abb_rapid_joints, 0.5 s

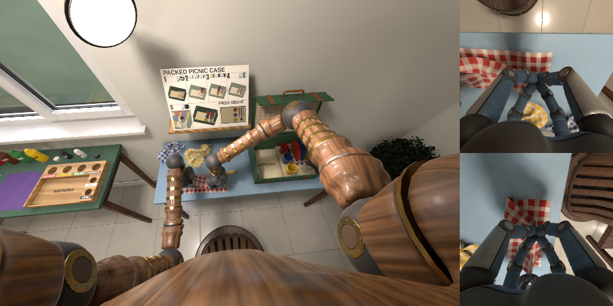R joints 15 73 -129 100 62 -57 -34, 474 22 73, 0 0 -100, -69 72 0, 7, tips 0 -14 175, 10 -2 173, -1 13 174, -12 0 174. L joints 24 -5 -27 108 -3 -103 -45, 500 209 73, 0 0 -100, -69 72 0, 5, tips 0 13 174, 11 2 173, -1 -11 173, -10 -1 172. Torso joints 555. Base. Camera 105 -9 1006, 53 -7 -84, -13 -99 0
T_ROB_R: MoveAbsJ [14.8,72.9,-129.1,100.5,61.5,-57.2,-33.6], vmax, fine, tool0;
T_ROB_R: g_MoveTo 7.3;
T_ROB_R: Set_thumb [0.0,-13.5,174.7];
T_ROB_R: Set_index [10.5,-2.1,172.7];
T_ROB_R: Set_middle [-1.0,13.3,173.8];
T_ROB_R: Set_ring [-12.2,0.1,173.6];
T_ROB_L: MoveAbsJ [24.1,-5.1,-26.6,107.7,-2.5,-103.0,-44.5], vmax, fine, tool0;
T_ROB_L: g_MoveTo 4.6;
T_ROB_L: Set_thumb [0.0,13.2,174.2];
T_ROB_L: Set_index [10.6,2.4,172.9];
T_ROB_L: Set_middle [-1.3,-11.0,172.8];
T_ROB_L: Set_ring [-10.3,-0.8,172.1];
Set_torso [554.8];
Set_base [0.0,0.0,0.0];

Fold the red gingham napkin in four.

T_ROB_R: MoveAbsJ [15.0,73.3,-128.9,101.1,61.4,-57.6,-33.1], vmax, fine, tool0;
T_ROB_R: g_MoveTo 0.0;
T_ROB_R: Set_thumb [0.0,8.1,159.0];
T_ROB_R: Set_index [-18.2,-0.3,149.4];
T_ROB_R: Set_middle [-0.1,-18.5,148.8];
T_ROB_R: Set_ring [19.4,0.0,148.8];
T_ROB_L: MoveAbsJ [31.4,-5.5,-32.9,108.3,-3.0,-103.3,-45.6], vmax, fine, tool0;
T_ROB_L: g_MoveTo 0.0;
T_ROB_L: Set_thumb [0.0,-7.6,159.3];
T_ROB_L: Set_index [-18.3,0.3,148.9];
T_ROB_L: Set_middle [-0.4,18.7,149.7];
T_ROB_L: Set_ring [17.8,0.2,150.1];
Set_base [-0.1,0.1,0.0];
